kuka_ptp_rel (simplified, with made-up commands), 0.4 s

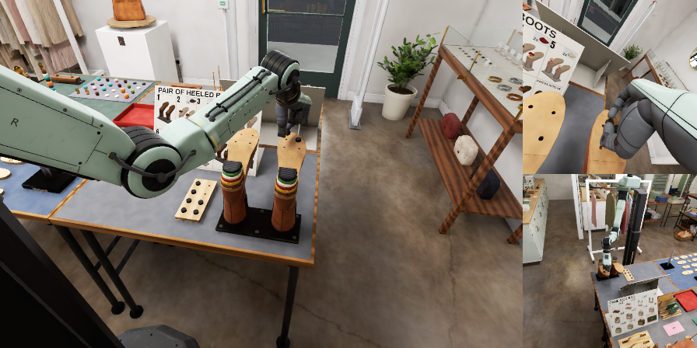R joints -67 34 74 10 -72 -16, 311 670 254, 0 0 -100, 12 99 0, 4, tips 22 38 129, 25 69 131, 8 54 76, -13 52 67. Torso joints 800. Base. Camera 500 -42 714, -27 71 -65, 93 36 1

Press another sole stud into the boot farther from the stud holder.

PTP_REL {A1 -0.53, A2 1.13, A3 -2.81, A4 -1.13, A5 -0.92, A6 0.45}
GRIP(0.0)
